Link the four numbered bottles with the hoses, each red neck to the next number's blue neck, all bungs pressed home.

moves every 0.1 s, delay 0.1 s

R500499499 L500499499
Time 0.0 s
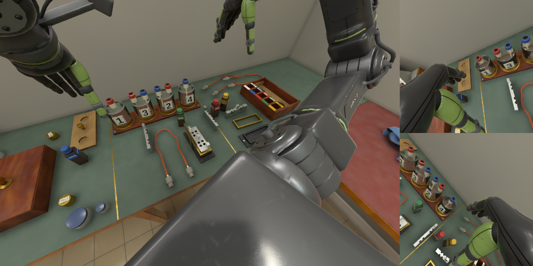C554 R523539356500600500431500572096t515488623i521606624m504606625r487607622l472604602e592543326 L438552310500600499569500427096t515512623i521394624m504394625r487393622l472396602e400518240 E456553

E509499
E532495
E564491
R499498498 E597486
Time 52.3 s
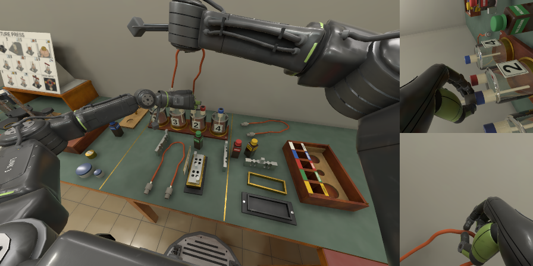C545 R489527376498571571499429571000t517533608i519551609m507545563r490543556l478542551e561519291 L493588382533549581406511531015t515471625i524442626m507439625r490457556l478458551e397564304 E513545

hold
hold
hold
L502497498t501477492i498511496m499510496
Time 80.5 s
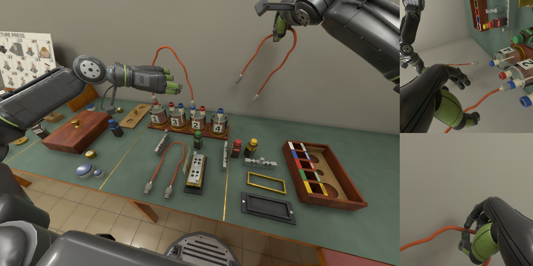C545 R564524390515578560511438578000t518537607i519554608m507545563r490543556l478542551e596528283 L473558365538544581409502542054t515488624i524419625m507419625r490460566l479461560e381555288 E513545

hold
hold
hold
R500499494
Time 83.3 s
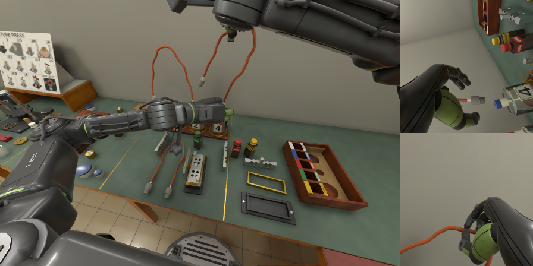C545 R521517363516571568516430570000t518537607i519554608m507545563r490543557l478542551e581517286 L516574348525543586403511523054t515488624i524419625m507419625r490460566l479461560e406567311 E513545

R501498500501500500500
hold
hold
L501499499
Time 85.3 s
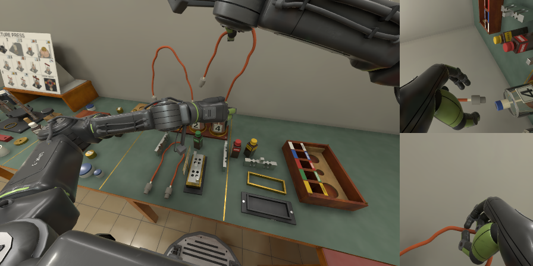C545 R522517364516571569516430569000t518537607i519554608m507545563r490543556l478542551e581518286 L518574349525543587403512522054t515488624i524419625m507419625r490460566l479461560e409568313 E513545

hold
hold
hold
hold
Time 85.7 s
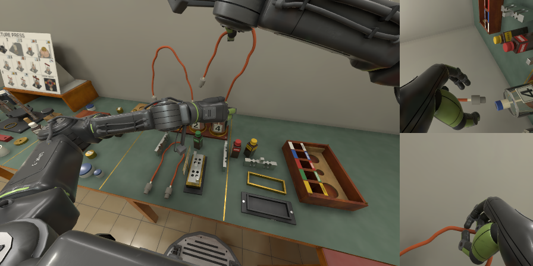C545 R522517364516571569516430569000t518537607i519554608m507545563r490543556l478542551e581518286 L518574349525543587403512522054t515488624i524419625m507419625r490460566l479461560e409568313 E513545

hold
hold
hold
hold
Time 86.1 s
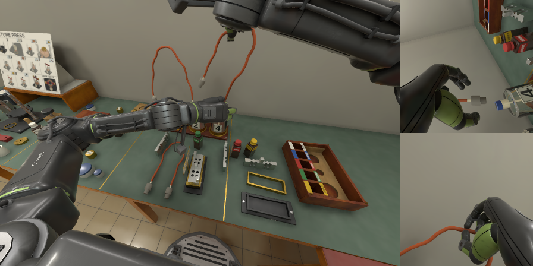C545 R521517364516571569516430569000t518537607i519554608m507545563r490543556l478542551e581518286 L518574349525543587403512522054t515488624i524419625m507419625r490460566l479461560e409568313 E513545

hold
hold
hold
hold
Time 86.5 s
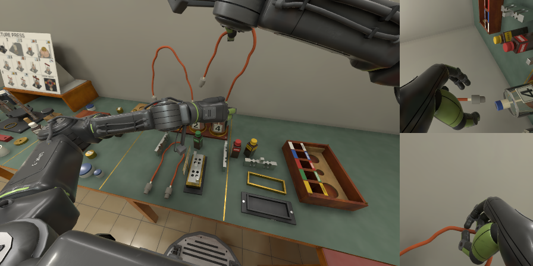C545 R521517364516571569516430569000t518537607i519554608m507545563r490543556l478542551e581518286 L518574349525543587403512522054t515488624i524419625m507419625r490460566l479461560e409568313 E513545

hold
hold
hold
hold
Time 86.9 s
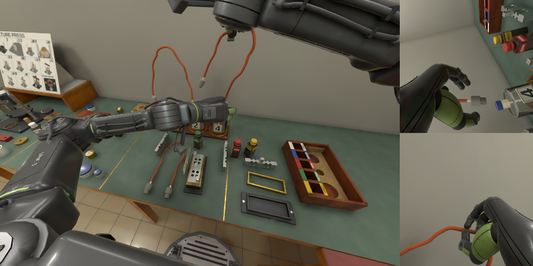C545 R522517364516571569516430569000t518537607i519554608m507545563r490543556l478542551e581518286 L518574349525543587403512522054t515488624i524419625m507419625r490460566l479461560e409568313 E513545

hold
hold
hold
hold
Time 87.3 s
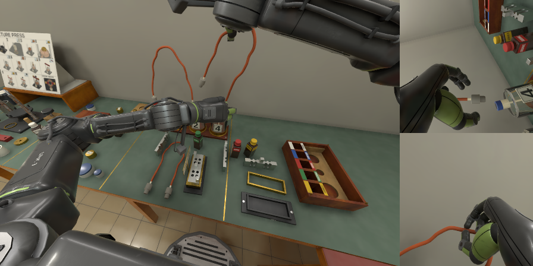C545 R522517364516571569516430569000t518537607i519554608m507545563r490543556l478542551e581518286 L518574349525543587403512522054t515488624i524419625m507419625r490460566l479461560e409568313 E513545

hold
hold
hold
hold
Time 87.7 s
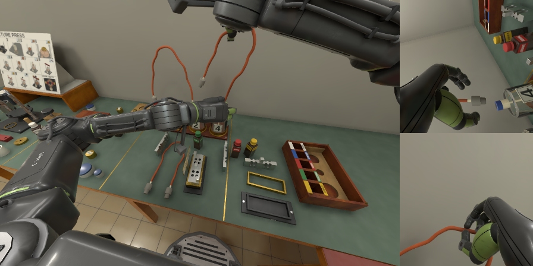C545 R522517364516571569516430569000t518537607i519554608m507545563r490543556l478542551e581518286 L518574349525543587403512522054t515488624i524419625m507419625r490460566l479461560e409568313 E513545

hold
hold
hold
hold
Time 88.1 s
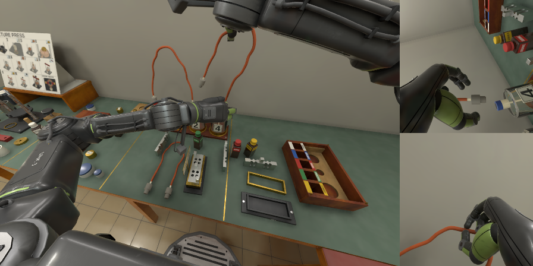C545 R522517364516571569516430569000t518537607i519554608m507545563r490543556l478542551e581518286 L518574349525543587403512522054t515488624i524419625m507419625r490460566l479461560e409568313 E513545

hold
hold
hold
hold
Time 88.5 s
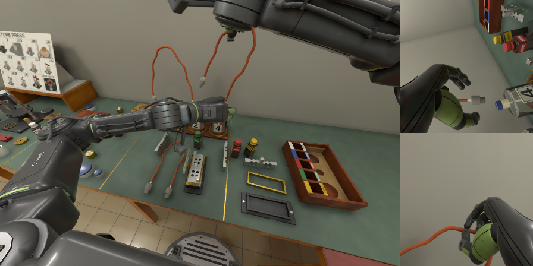C545 R522517364516571569516430569000t518537607i519554608m507545563r490543556l478542551e581518286 L518574349525543587403512522054t515488624i524419625m507419625r490460566l479461560e409568313 E513545

hold
hold
hold
hold
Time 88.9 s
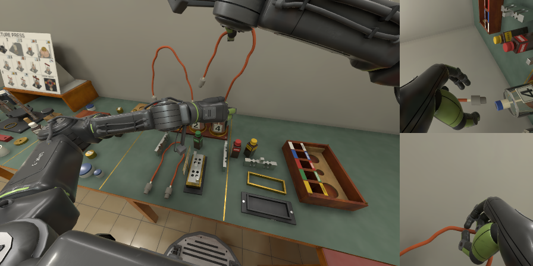C545 R522517364516571569516430569000t518537607i519554608m507545563r490543556l478542551e581518286 L518574349525543587403512522054t515488624i524419625m507419625r490460566l479461560e409568313 E513545

hold
hold
hold
hold
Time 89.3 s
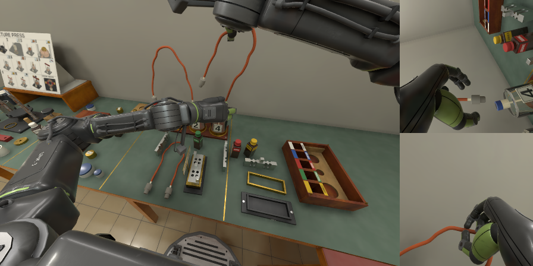C545 R522517364516571569516430569000t518537607i519554608m507545563r490543556l478542551e581518286 L518574349525543587403512522054t515488624i524419625m507419625r490460566l479461560e409568313 E513545

hold
hold
hold
hold
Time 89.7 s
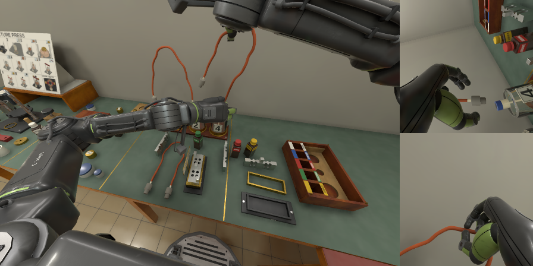C545 R522517364516571569516430569000t518537607i519554608m507545563r490543556l478542551e581518286 L518574349525543587403512522054t515488624i524419625m507419625r490460566l479461560e409568313 E513545

hold
hold
hold
hold
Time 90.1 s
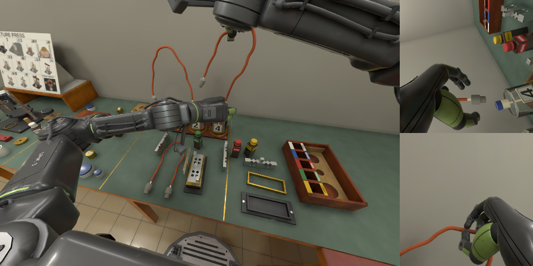C545 R522517364516571569516430569000t518537607i519554608m507545563r490543556l478542551e581518286 L518574349525543587403512522054t515488624i524419625m507419625r490460566l479461560e409568313 E513545

hold
hold
hold
hold
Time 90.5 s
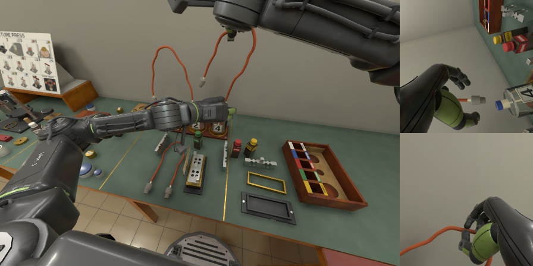C545 R522517364516571569516430569000t518537607i519554608m507545563r490543556l478542551e581518286 L518574349525543587403512522054t515488624i524419625m507419625r490460566l479461560e409568313 E513545

hold
hold
hold
hold
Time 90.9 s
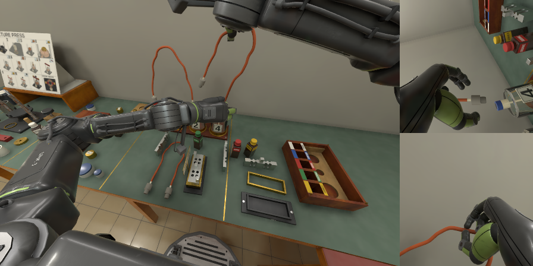C545 R522517364516571569516430569000t518537607i519554608m507545563r490543556l478542551e581518286 L518574349525543587403512522054t515488624i524419625m507419625r490460566l479461560e409568313 E513545

hold
hold
hold
hold
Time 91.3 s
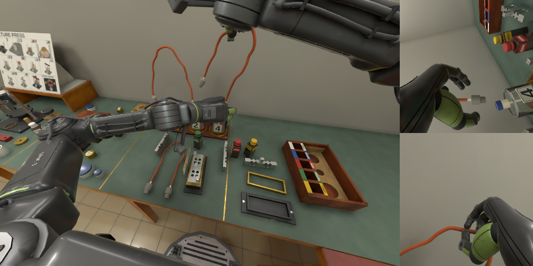C545 R522517364516571569516430569000t518537607i519554608m507545563r490543556l478542551e581518286 L518574349525543587403512522054t515488624i524419625m507419625r490460566l479461560e409568313 E513545

hold
hold
hold
hold
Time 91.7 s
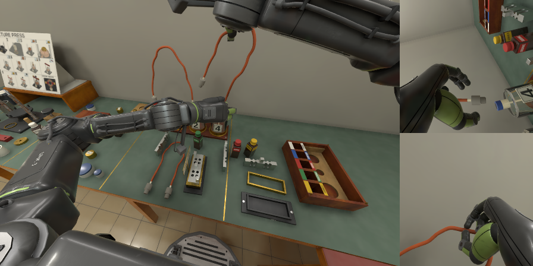C545 R522517364516571569516430569000t518537607i519554608m507545563r490543556l478542551e581518286 L518574349525543587403512522054t515488624i524419625m507419625r490460566l479461560e409568313 E513545

hold
hold
hold
hold
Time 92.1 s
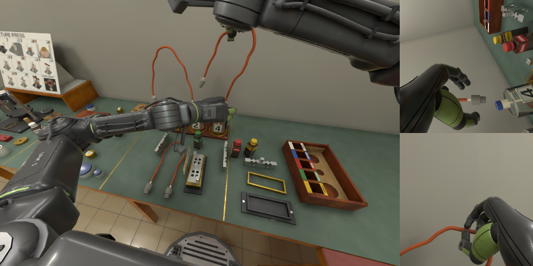C545 R522517364516571569516430569000t518537607i519554608m507545563r490543556l478542551e581518286 L518574349525543587403512522054t515488624i524419625m507419625r490460566l479461560e409568313 E513545

hold
hold
L501499499t500498500i500501500m500501500
L504499501501500502500t500495500i500505500m500505500
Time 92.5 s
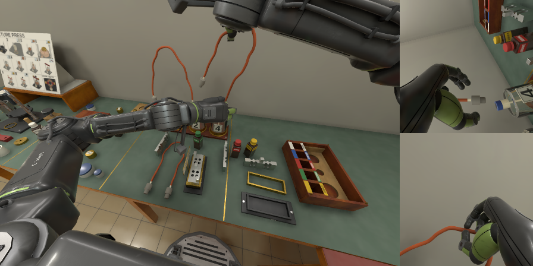C545 R522517364516571569516430569000t518537607i519554608m507545563r490543556l478542551e581518286 L518574349525543587403512522054t515488624i524419625m507419625r490460566l479461560e409568313 E513545

L507499505502500505500t500495500
R501499499 L510500509504501507500t500495500i500505500m500505500
L511503512504501509500t500496500i500505500m500505500e515487509
L510504514504500509500t500496500i500505500m500505500
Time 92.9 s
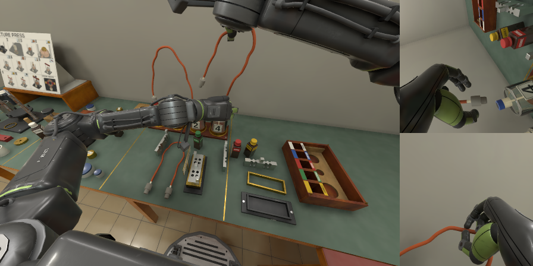C545 R521517364516571569516429569000t518537607i519554608m507545563r490543556l478542551e581518286 L521574352522542588403503523043t515483624i524424625m507424625r490460566l479461560e412566315 E513545

L508504514504500508500t500496500i500505500m500505500
L505504512503501507500t500496500i500505500m500505500
L503503508502501505500t500496500i500505500m500505500
L501500504t499496500i500505500m500505500
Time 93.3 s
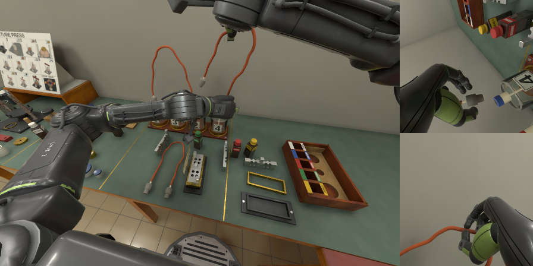C545 R521517364516571569516430569000t518537607i519554608m507545563r490543556l478542551e581518286 L523576358518539590403491523032t516478624i524431625m507431625r490460566l479461560e417562318 E513545

Lt499496500i500505500m500505500
Lt500496500i500505500m500505500
Lt500496500i500505500m500505500
Lt500495500i500505500m500505500
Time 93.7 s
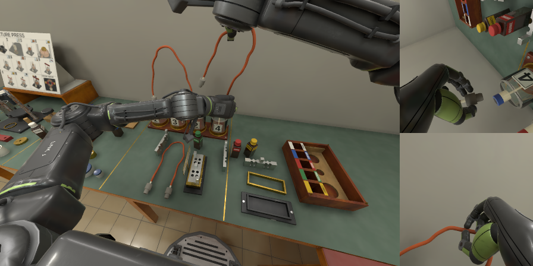C545 R521517364516571569516429569000t518537607i519554608m507545563r490543556l478542551e581518286 L524576359518539590403490523022t515474624i524437625m507437625r490460566l479461560e418561318 E513545

Lt500501500i500505500m500500499
Lt500501500i500506500
Lt501489498i499504499m499505498r500500499l500499499
Lt502477494i498507497m499510497r500500497l501500497
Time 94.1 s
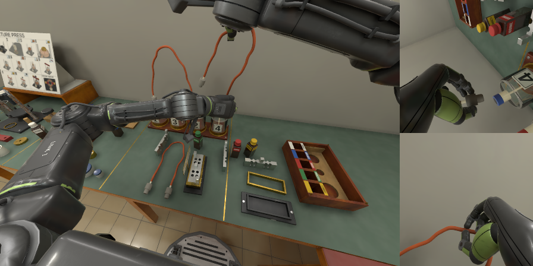C545 R521517364516571569516429569000t518537607i519554608m507545563r490543556l478542551e581518286 L524576359518539590403490523020t515475625i524442626m507438625r490460566l479461560e418561318 E513545

Lt503470490i497510495m499513495
Lt503473490i498512495r500500497l501499497
Li498514494m500514494r500500497l501500497
L500499498i498514495r500500497l500500498
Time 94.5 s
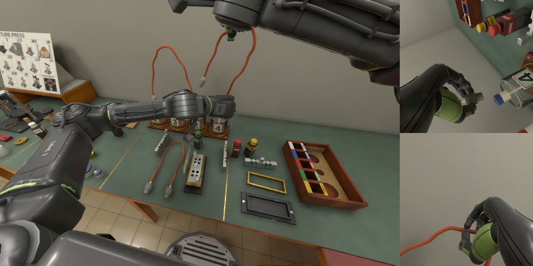C545 R521517364516571569516430569000t518537607i519554608m507545563r490543556l478542551e581518286 L524576359518539590403490523016t515470624i524440626m506439625r490460563l479460556e418561318 E513545

Lr500500497l500500498
hold
Lt502474491r500499497l500499498
hold
hold
